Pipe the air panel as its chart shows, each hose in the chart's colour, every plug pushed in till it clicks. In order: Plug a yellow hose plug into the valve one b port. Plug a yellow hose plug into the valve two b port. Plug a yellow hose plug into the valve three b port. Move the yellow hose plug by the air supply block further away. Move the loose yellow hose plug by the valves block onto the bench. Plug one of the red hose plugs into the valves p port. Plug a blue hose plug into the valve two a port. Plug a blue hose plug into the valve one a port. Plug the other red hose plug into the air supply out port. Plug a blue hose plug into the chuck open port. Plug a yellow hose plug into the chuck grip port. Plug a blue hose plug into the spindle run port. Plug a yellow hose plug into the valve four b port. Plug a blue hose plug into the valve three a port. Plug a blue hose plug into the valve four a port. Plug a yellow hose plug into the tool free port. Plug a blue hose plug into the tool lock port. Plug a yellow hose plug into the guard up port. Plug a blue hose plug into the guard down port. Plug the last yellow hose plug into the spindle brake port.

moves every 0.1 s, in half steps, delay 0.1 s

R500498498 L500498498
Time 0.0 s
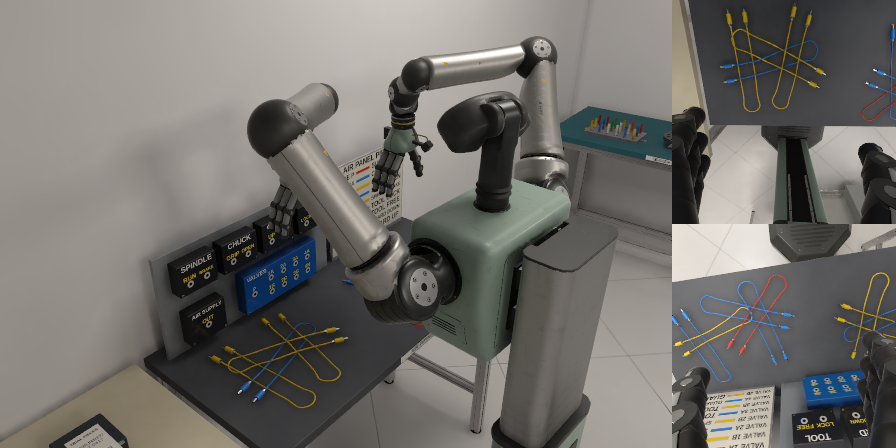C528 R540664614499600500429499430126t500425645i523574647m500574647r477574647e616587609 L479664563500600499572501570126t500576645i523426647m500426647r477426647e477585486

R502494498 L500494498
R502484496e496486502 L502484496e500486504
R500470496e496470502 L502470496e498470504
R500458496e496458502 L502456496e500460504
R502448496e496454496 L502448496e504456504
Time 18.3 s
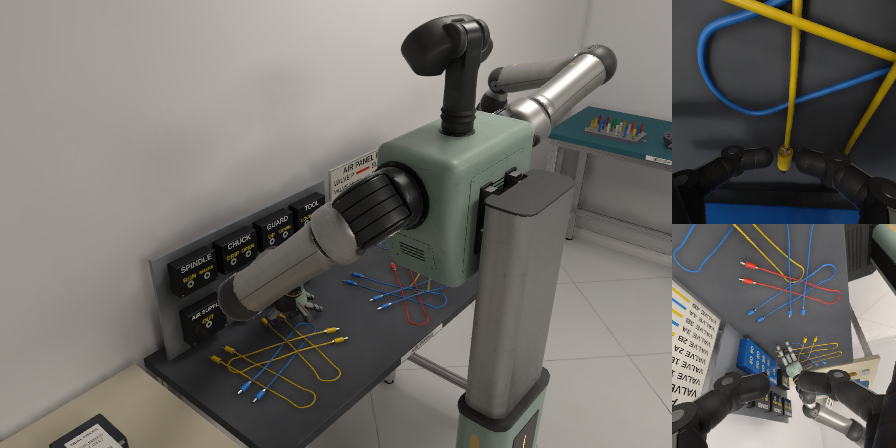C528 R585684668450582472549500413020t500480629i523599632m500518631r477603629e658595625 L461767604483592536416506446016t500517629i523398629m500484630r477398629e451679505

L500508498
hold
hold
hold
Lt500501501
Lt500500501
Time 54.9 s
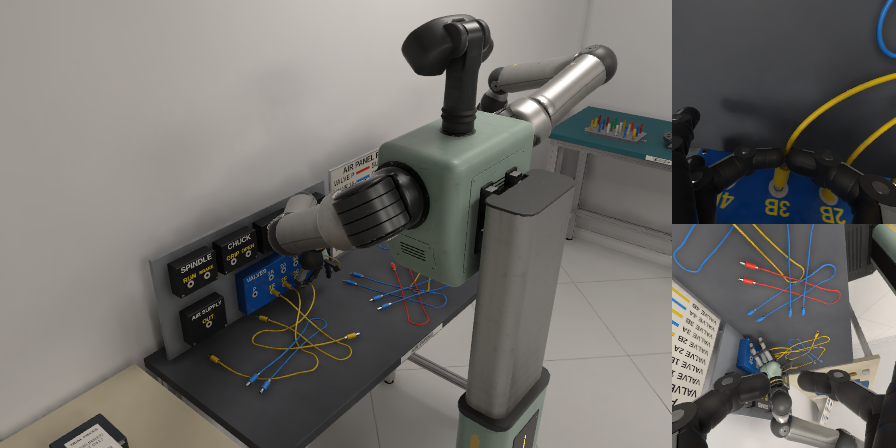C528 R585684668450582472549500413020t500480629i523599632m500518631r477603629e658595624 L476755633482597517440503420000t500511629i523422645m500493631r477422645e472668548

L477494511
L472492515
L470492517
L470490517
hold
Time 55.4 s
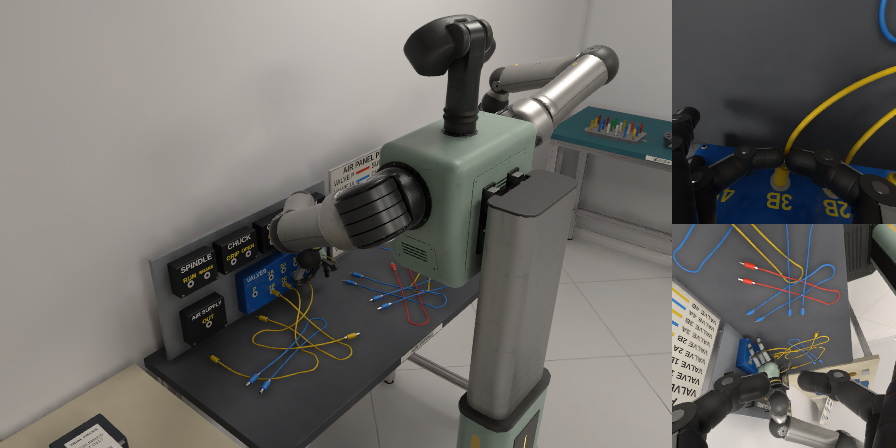C528 R585684668450582472549500413020t500480629i523599632m500518631r477603629e658595625 L474755634483597518438504422000t500511629i523422645m500493631r477423645e473666549

L481492510
L489494505
L496496500e502496504
L502500496
L502498498
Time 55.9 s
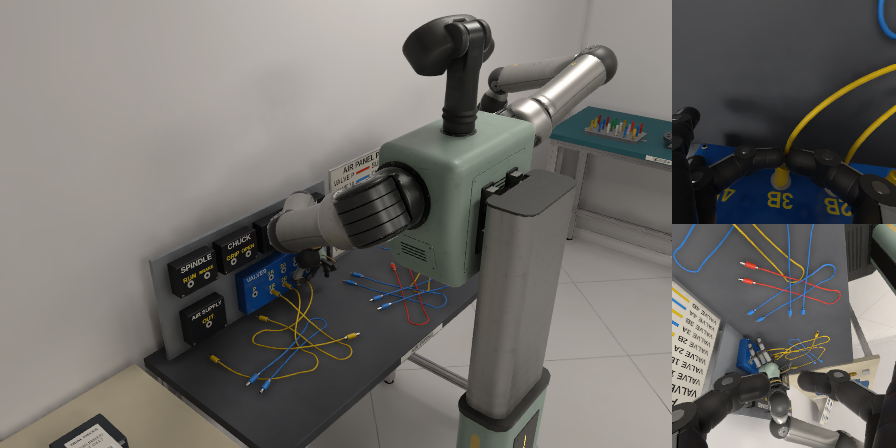C528 R585684668450582472549500413020t500480629i523599632m500518631r477603629e658595625 L474755634482597519437503422000t500510629i523422645m500493631r477423645e472666549

hold
L500498498
hold
hold
Lt500495496i500494497m500510493r500496498
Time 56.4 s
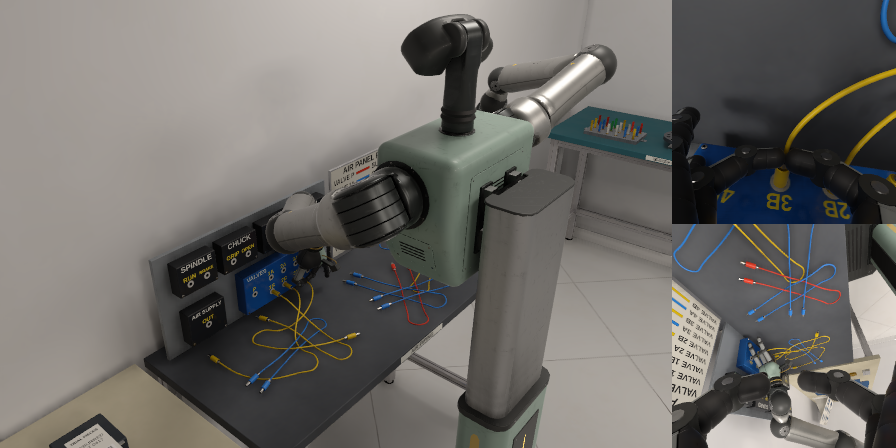C528 R585684668450582472549500413020t500480629i523599632m500518631r477603629e658595625 L475755634482596519439504421000t500510629i523422645m500493631r477422645e471666548

Lt500502499i500483490m500499497r500486493
Lt500507500i500483490m500492499r500483490
Lt500508501i500487491m500490500
Lt500508501i500489491r500489493
Lt500503501m500496501r500489492
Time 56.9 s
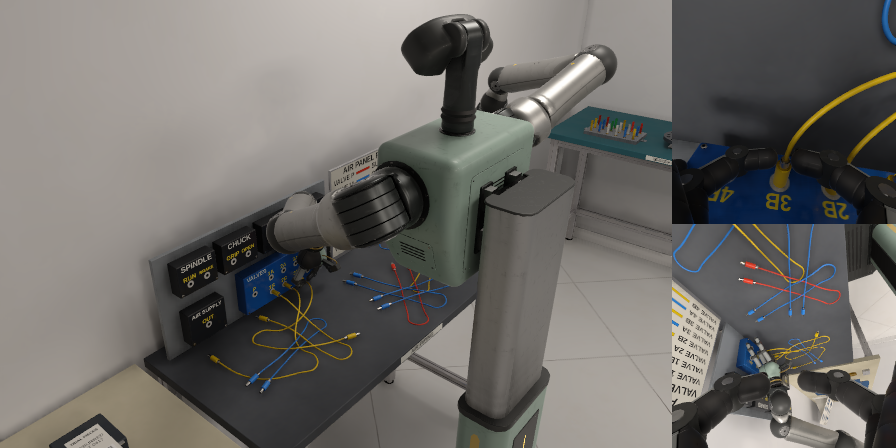C528 R585684668450582472549500413020t500480629i523599632m500518631r477603629e658595624 L475755634481596519440504420014t500517629i523403633m500485630r477406636e472666548

Lt500501500m500499500r500489491
L502496496r500493494
L509482489r500498498
L515468476
L510456447
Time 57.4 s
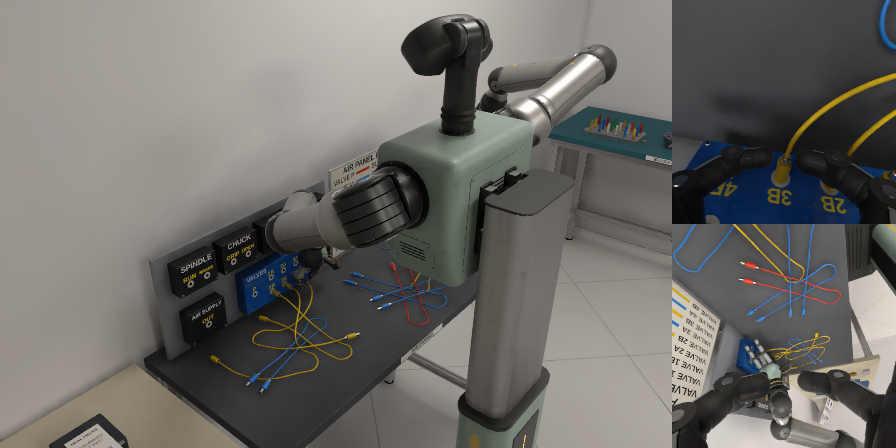C528 R585684668450582472549500413020t500480629i523599632m500518631r477603629e658595624 L476753633481596519440504420016t500518629i523398629m500484631r477397629e471666548

L498452417502502502500
L469466400504502502500e428510423
L446486397504502502500e417484420
L429500399502502502500e417472414
L423506404502502502500e430480405
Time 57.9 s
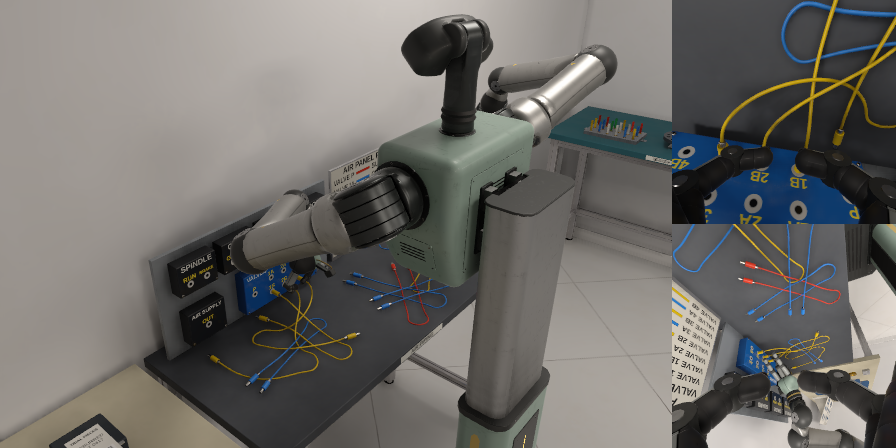C528 R585684668450582472549500413020t500480629i523599632m500518631r477603629e658595624 L469745610479595522439505421016t500518629i523398629m500484631r477397629e454668530

L420508406502500502500e444490397
L418508406504500504500e452490392
L418506406504502504500e461486387
L418506406504502502500e473490382
L418506408504502502500
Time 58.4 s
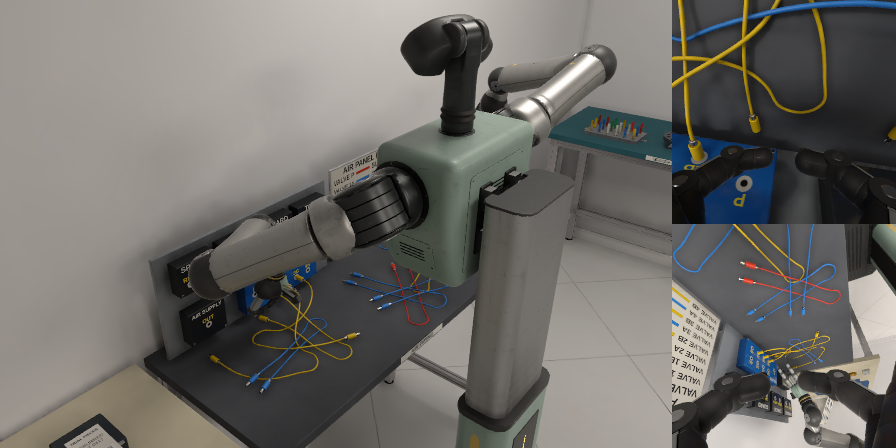C528 R585684668450582472549500413020t500480629i523599632m500518631r477603629e658595624 L447747586476594525438505422016t500518629i523398629m500484631r477397629e439664501

L416510408504502504500
L418516412504502504500
L425526419504502502500
L441540439504502502500
L459554457
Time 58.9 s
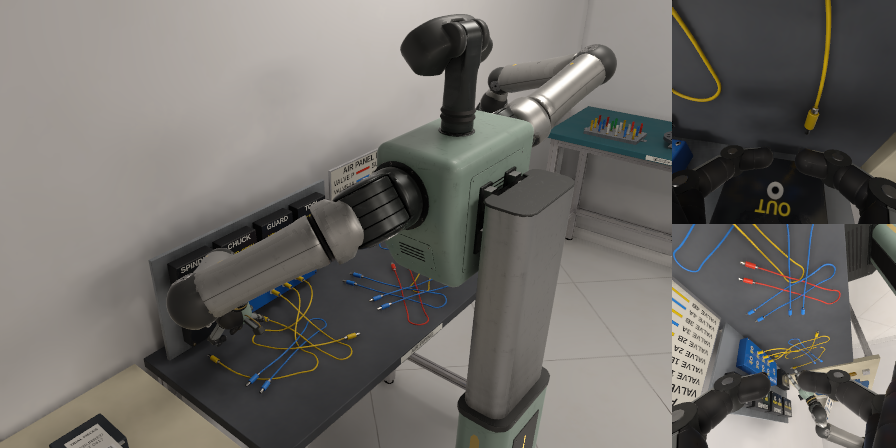C528 R585684668450582472549500413020t500480629i523599632m500518631r477603629e658595625 L425752564474592529437506423016t500518629i523398629m500484631r477397629e436659473

L478550479
L493536491
L502516498
hold
hold
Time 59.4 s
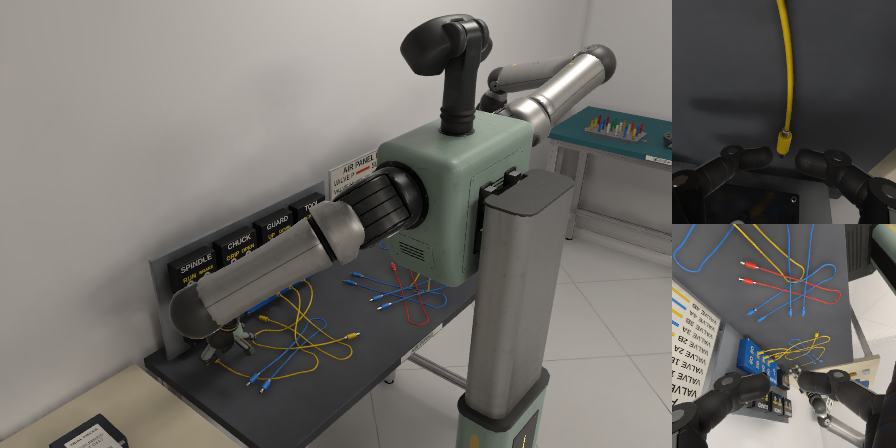C528 R585684668450582472549500413020t500480629i523599632m500518631r477603629e658595625 L421762560474592529436506423016t500518629i523398629m500484631r477397629e438661469

hold
L498520500500506500500
L498538502500510502500
L498536500500508502500
L500524498
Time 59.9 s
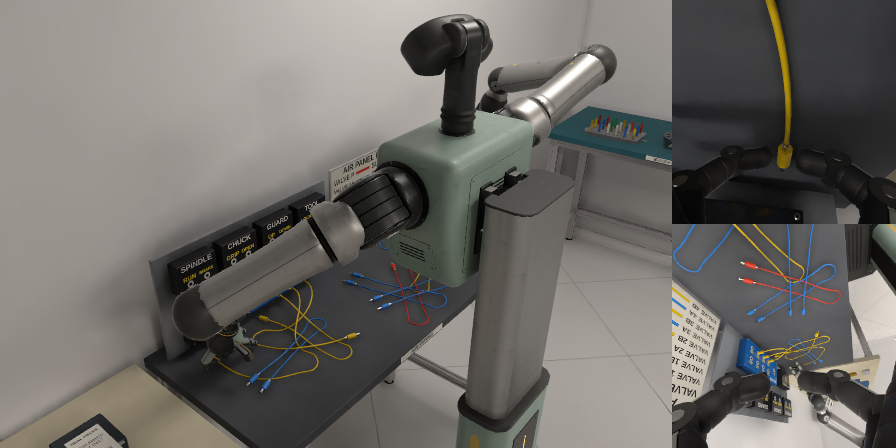C528 R585684668450582472549500413020t500480629i523599632m500518631r477603629e658595625 L420767561475592530433506426016t500518629i523398629m500484631r477397629e438663470

L500512498
hold
Li500501501
hold
Lt500499501i500500501m500502500
Lt500496501m500505500
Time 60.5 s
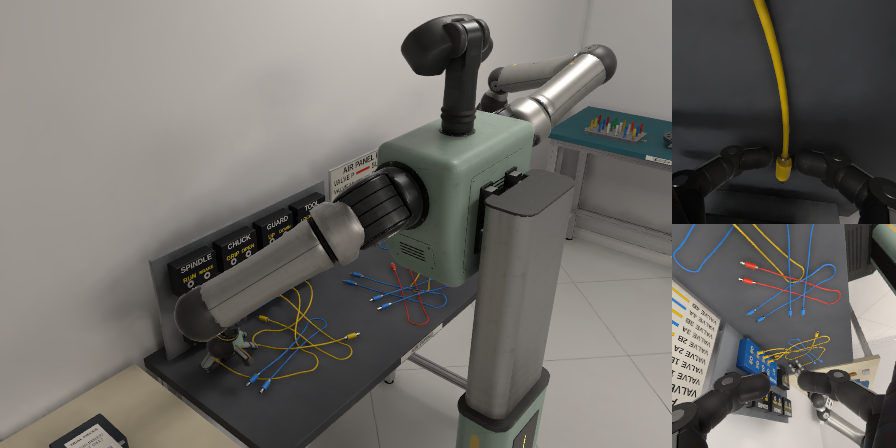C528 R585684668450582472549500413020t500480629i523599632m500518631r477603629e658595625 L420769561475592531432506427016t500518628i523398629m500484631r477397629e439664471

hold
Lt500496500m500505500
Lt500497500m500505500
Lt500497500m500505500
L500502496500500500500t500497500m500505500
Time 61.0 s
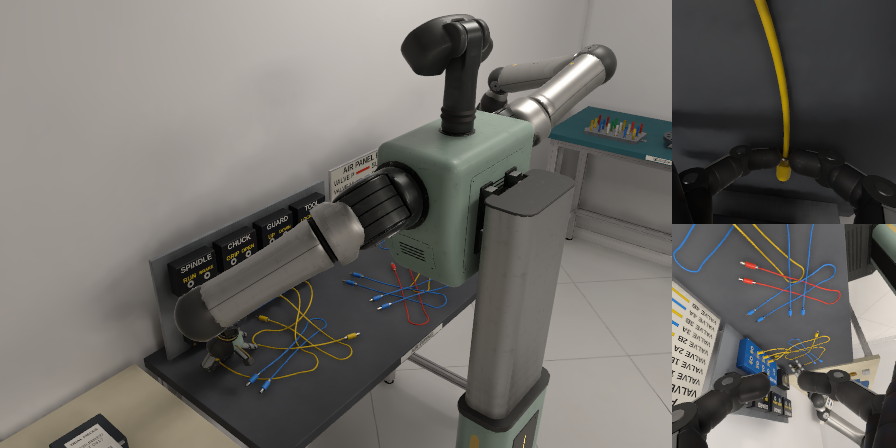C528 R585684668450582472549500413020t500480629i523599632m500518631r477603629e658595625 L420769561475592531432506427005t500513629i523398630m500491631r477397629e439664471

Lt500500499m500503498r500501501
Lt500496497i500502502m500508494r500504504
Lt500493495i500505505m500513490r500506505
L500500496t500492495i500508507m500514491r500506505
L503488494500498500500r500506505
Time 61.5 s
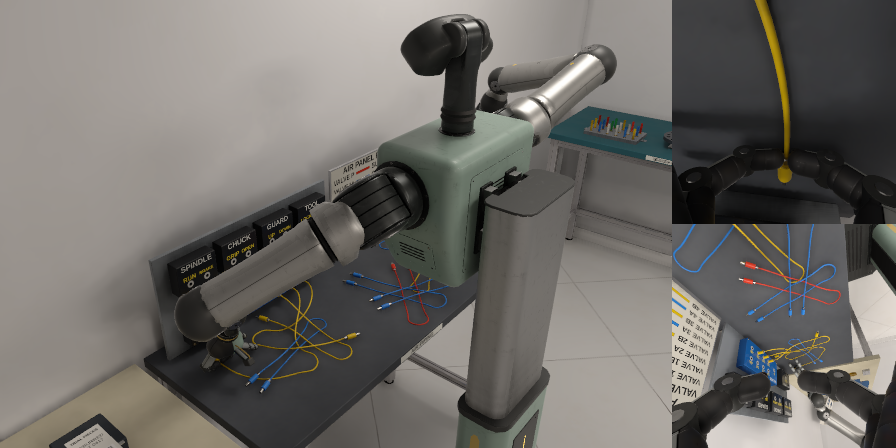C528 R585684668450582472549500413020t500480629i523599632m500518631r477603629e658595625 L420769561475592531432506427002t500512628i523399630m500493630r477402633e439664471

L505476489500492500500t500491495i500506505r500506505e493486493
L517472476498476498500i500507505r500507505
L526474463498460496500t500494497i500507505m500510494
L527484459501452494500i500507504m500509495
L525492461501448494500i500506504m500510494r500504502
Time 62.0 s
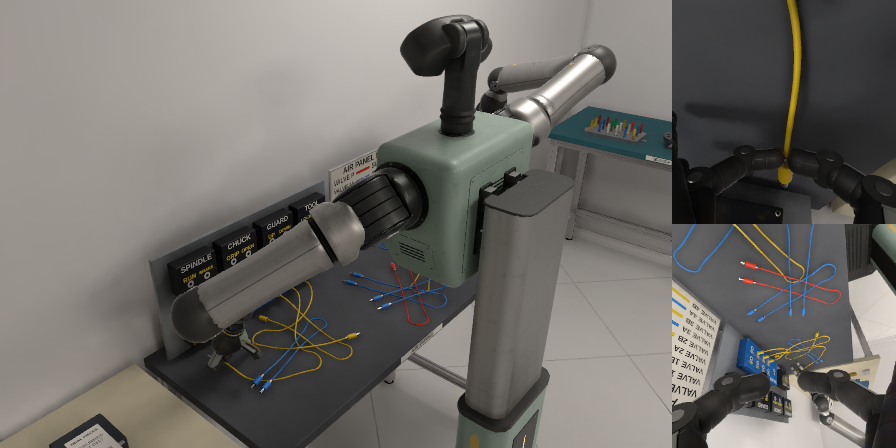C528 R585684668450582472549500413020t500480629i523599632m500518631r477603629e658595625 L424764555472593525450508414002t500512628i523409639m500493630r477411640e439662468

L516496468501448494500t500493496i500505503m500512493r500505503
L511498473501448492500t500492496i500505503m500513492r500505503
L507500477501446492500t500491495i500503501m500515491r500505502
L502500480503446494500i500502501r500503501e504514521
L496502485503446494500i500502501m500514491r500503501
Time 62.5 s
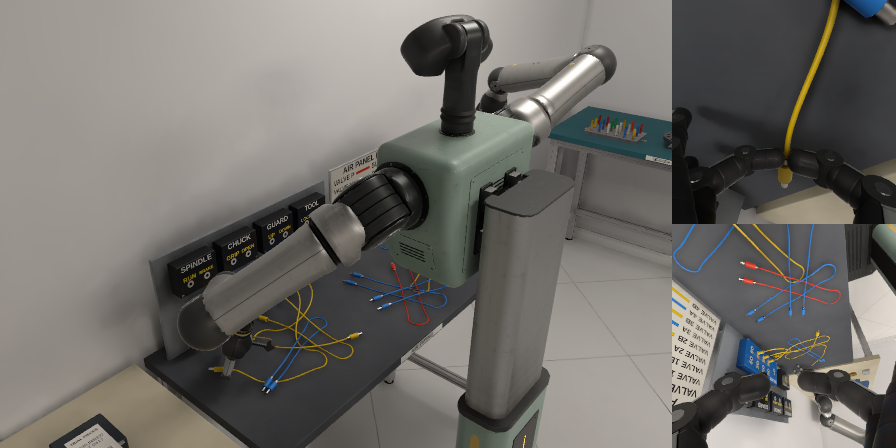C528 R585684668450582472549500413020t500480629i523599632m500518631r477603629e658595625 L428763547469595511498510401001t500512629i523417643m500493630r477418643e441666467

L491504491505450495500t500490494i500503501m500515490r500504502
L491512493505456495500
L491518495502464496500i500502501
L492522497500478498500t500492496i500503501m500513492
L496520500500492500500t500494497m500509495r500502500
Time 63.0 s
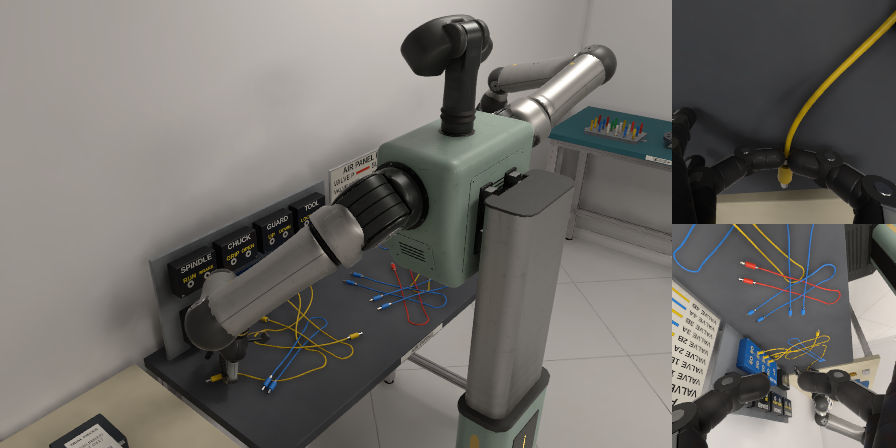C528 R585684668450582472549500413020t500480629i523599632m500518631r477603629e658595625 L426767545472596501538512408001t500512629i523420644m500493631r477422645e442670472

L498510498t500495498m500507496r500501500
Lt500494497m500509495
Lt500493496m500511493r500499500
L498504498t500492496m500512493
Lt500491495i500502501m500513491
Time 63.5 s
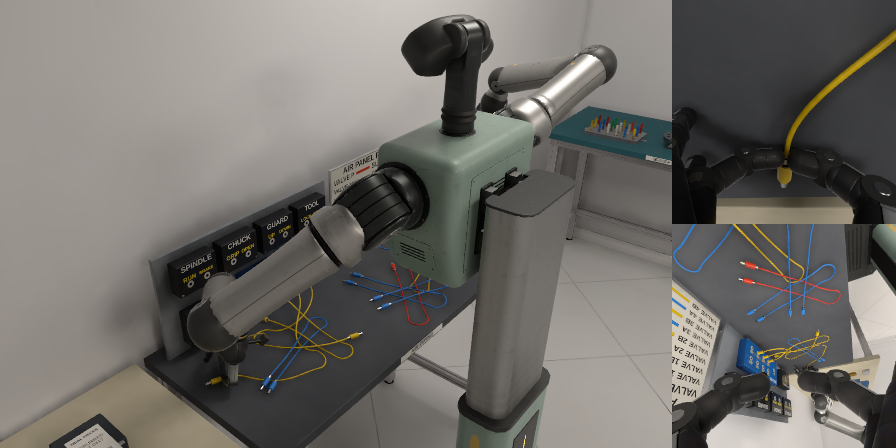C528 R585684668450582472549500413020t500480629i523599632m500518631r477603629e658595625 L425768545471596502539513409001t500512629i523421644m500493631r477422645e443672473

Lt500491494m500515490
L500500498500500500500t500490494m500516490
hold
hold
hold
hold
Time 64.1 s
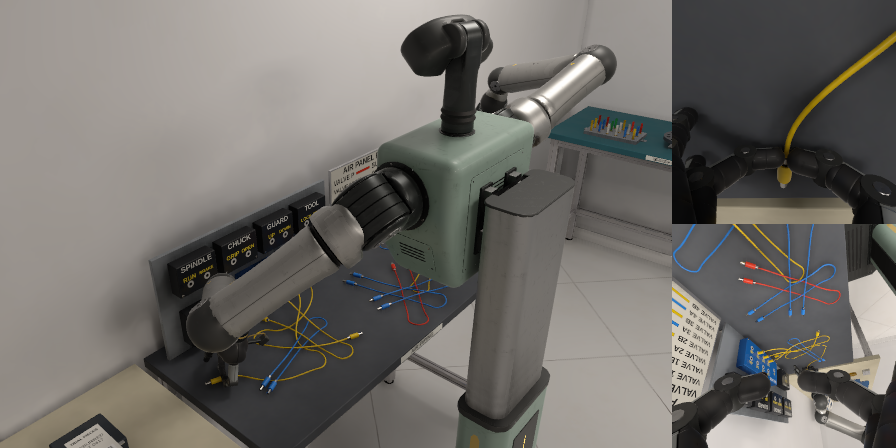C528 R585684668450582472549500413020t500480629i523599632m500518631r477603629e658595625 L425768546471596502539514409001t500512629i523421644m500493631r477422645e443671472

L500500498500500500500
hold
hold
hold
L500500498500500500500
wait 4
Lt500493495i500497499m500511492r500494497
Lt500500498i500489495m500500497r500486492
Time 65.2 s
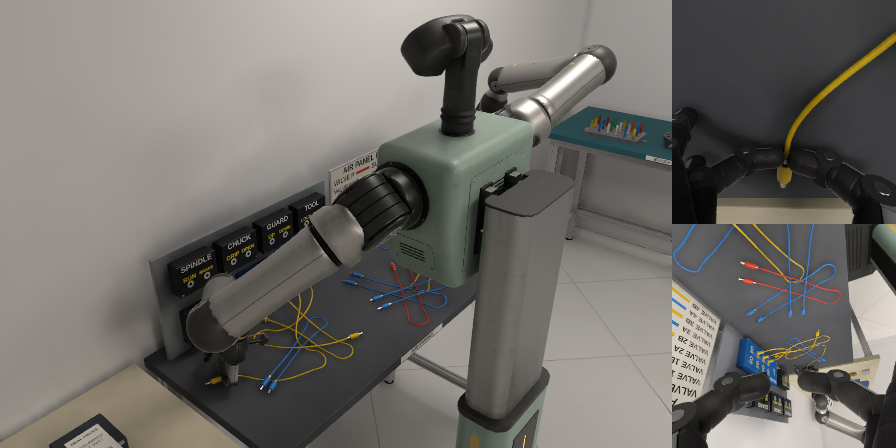C528 R585684668450582472549500413020t500480629i523599632m500518631r477603629e658595625 L425768546471596503539515409001t500512629i523422645m500493631r477422645e443671472

Lt500506499i500484491m500492499r500482490
L500498498t500507500i500481487m500490500r500483489
Li500486489r500488491
Lr500493494
Lm500499500
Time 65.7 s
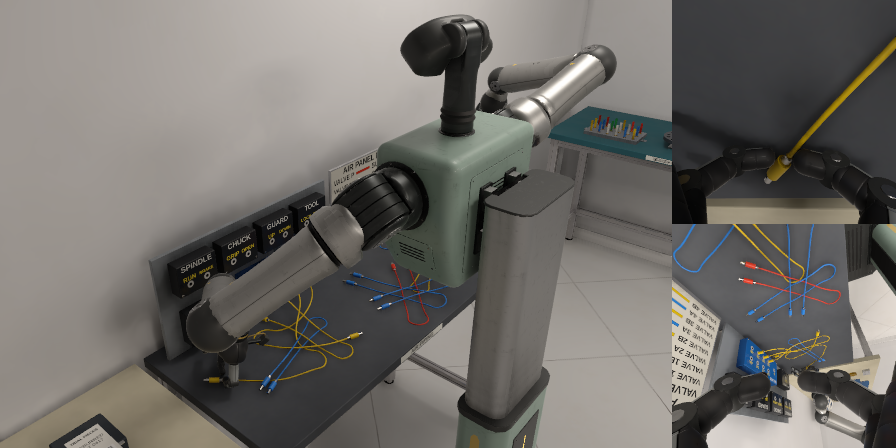C528 R585684668450582472549500413020t500480629i523599632m500518631r477603629e658595625 L425768546471596503539514409015t500517629i523401632m500484630r477401632e443671472

hold
L498488498498500500500r500497497
L498476498496500500500
L500468498
L500468498
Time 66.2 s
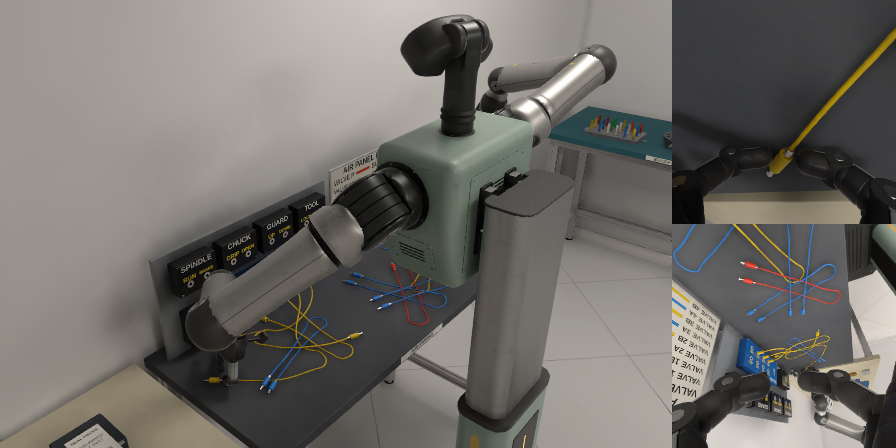C528 R585684668450582472549500413020t500480629i523599632m500518631r477603629e658595625 L425765546471596501539513409018t500519629i523398629m500483631r477399631e442670473

L500478496
hold
hold
hold
hold
hold
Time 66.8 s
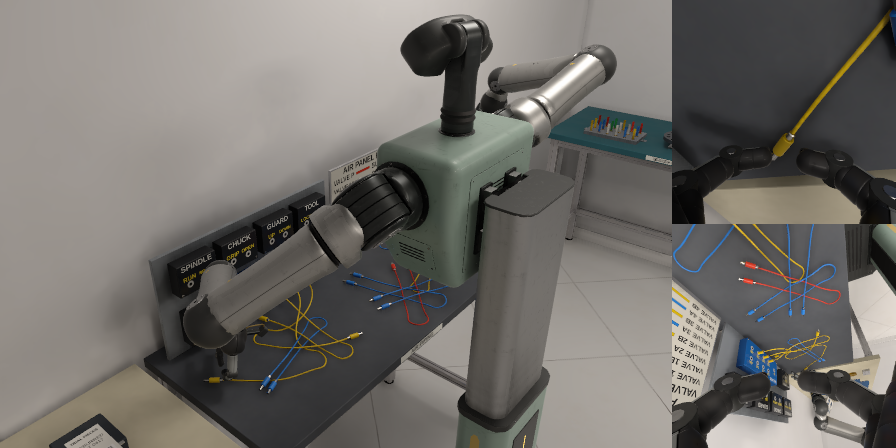C528 R585684668450582472549500413020t500480629i523599632m500518631r477603629e658595625 L425761545471596501539512409018t500519629i523398629m500483631r477400631e442670473

hold
L500500500
hold
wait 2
R483506490500504500500i500504497m500499500 L505480495500502500500t500499500m500502500r500498498
R464514480500508498500t500503499i500503497m500495498r500498502 L507458489500506500500t500497499i500503503m500505498r500500499
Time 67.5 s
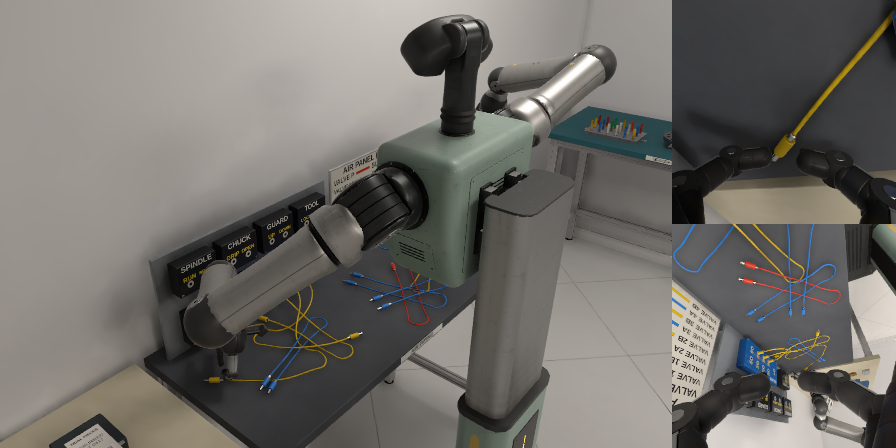C528 R583685668450582472548500412020t500480629i523599632m500518631r477603629e658596625 L426760545471596501539512409018t500519629i523398629m500483631r477400631e442669473

R439526467500514496500t500501500i500503497m500498500r500500501 L505436474500522502500t500499500i500499500m500501500r500497497
R417536456502518496500t500502499i500501499m500497498r500499501 L501420458498540504500e478438445
R403542448502522496500t500505498i500496504m500493497r500497503 L496422449495552505500m500498501r500496496e480422431
R400542446500524496500t500501501i500501499m500501501r500501499 L490430450495560507500r500496496e493426423
R397542448500524496500 L488438450495562507500e508434412
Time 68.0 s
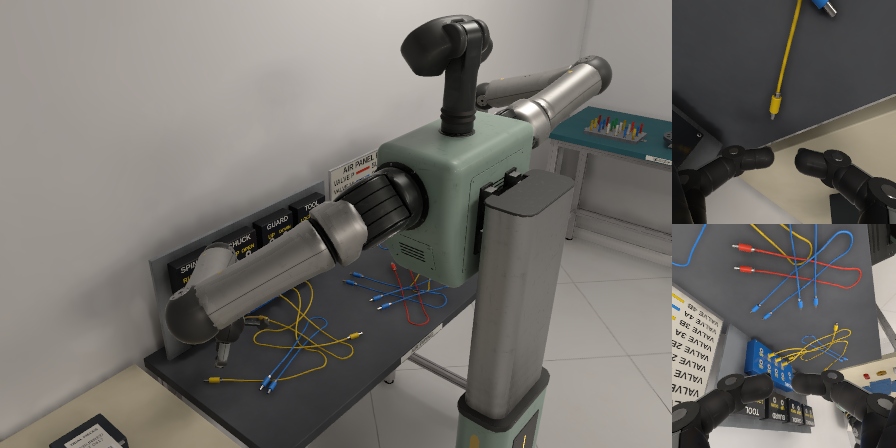C528 R564694658449584480535499406011t500484628i523600631m500512628r477600632e658603628 L425743537469595509508511401015t500518629i523398630m500485630r477401632e438658461

R399544450500522496500r500502498 L488444450497562508500r500496496e521436406
R399544448500522496500r500501499 L490444448499562508500
R401546448500524496500t500499500 L494444447499564508500
R401544450500524496500 L494444447501562508500
R399544450500522496500 L494444445503562508500r500496496
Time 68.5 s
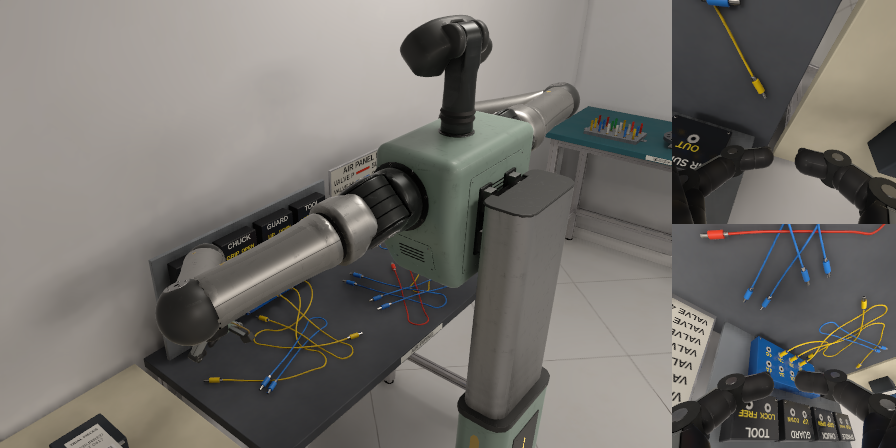C528 R536707645449586491513497401016t500483629i523603629m500516631r477602629e647623642 L423728524471592525450508414016t500518629i523399630m500484631r477401633e444638436

R401542452500522496500 L494446447503562508500
R399544450501524494500 L494444445503564508500
R399546450499524494500e369594521 L494444445505566507500r500496496
R403544452498522496500 L494446447507564505500
R403544450500522496500 L492446447507562505500
